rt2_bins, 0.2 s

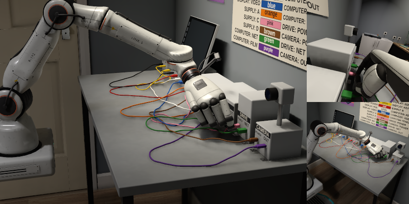R 722 -341 829, 40 -23 -89, -14 -97 19, 0, tips 24 54 155, 26 76 157, 9 63 94, -14 59 84, -31 58 76. Base. Camera 194 -1503 1327, 23 92 -31, 97 -24 -1

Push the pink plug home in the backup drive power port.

0 129 128 129 128 128 128 255 128 129 128 128 127 128 128 128 128 128 128 128 128 128 128 128 128 128
